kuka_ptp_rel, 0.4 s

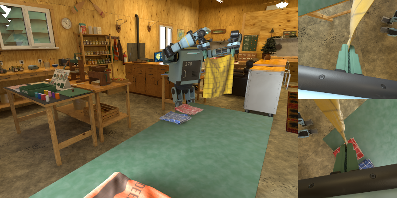R joints 106 37 -67 93 98 -103 -31, 471 -163 1269, 16 21 -96, 99 0 17, 2. L joints 107 38 -68 93 99 -103 -33, 472 176 1272, 17 -21 -96, -98 1 -17, 2. Torso joints 520. Base. Camera 1725 -1330 1374, -87 41 -29, 43 90 -2

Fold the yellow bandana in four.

R: PTP_REL {A1 0.03, A2 -0.12, A3 -0.03, A4 -0.05, A5 -0.02, A6 -0.01, A7 0.06}
R: GRIP(0.0)
L: PTP_REL {A1 -0.03, A2 0.11, A3 0.02, A4 0.02, A5 0.02, A6 0.01, A7 -0.08}
L: GRIP(0.2)
SET_base({forward -22.0, left -57.6, turn_left 3.06})
